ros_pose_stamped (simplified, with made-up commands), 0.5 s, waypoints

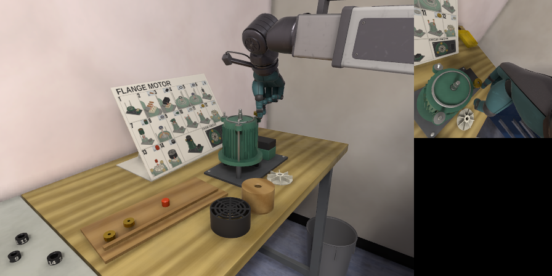R 624 -179 1008, -1 3 -100, 24 -97 -3, 13, tips 15 25 122, 15 70 123, 7 36 87, -8 32 78, -18 32 70. Base. Camera 296 501 1194, 58 -74 -33, -80 -60 -4
pose: {position: {x: 0.6244, y: -0.1793, z: 1.0084}, orientation: {x: -0.992, y: -0.123, z: 0.001, w: 0.015}}
gripper: {position: 0.0131}
thumb: {thumb_x: 0.0148, thumb_y: 0.0250, thumb_z: 0.1219}
index: {index_x: 0.0146, index_y: 0.0701, index_z: 0.1229}
middle: {middle_x: 0.0065, middle_y: 0.0362, middle_z: 0.0865}
ring: {ring_x: -0.0083, ring_y: 0.0316, ring_z: 0.0781}
little: {little_x: -0.0183, little_y: 0.0320, little_z: 0.0701}
base: {forward: 0.0000, left: 0.0000, turn_left: 0.000}

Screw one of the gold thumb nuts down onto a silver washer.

pose: {position: {x: 0.6312, y: -0.1658, z: 1.0084}, orientation: {x: -0.992, y: -0.125, z: 0.001, w: 0.016}}
gripper: {position: 0.0097}
thumb: {thumb_x: 0.0149, thumb_y: 0.0251, thumb_z: 0.1219}
index: {index_x: 0.0164, index_y: 0.0645, index_z: 0.1225}
middle: {middle_x: 0.0065, middle_y: 0.0362, middle_z: 0.0866}
ring: {ring_x: -0.0083, ring_y: 0.0316, ring_z: 0.0780}
little: {little_x: -0.0181, little_y: 0.0322, little_z: 0.0704}
base: {forward: 0.0000, left: 0.0002, turn_left: 0.000}
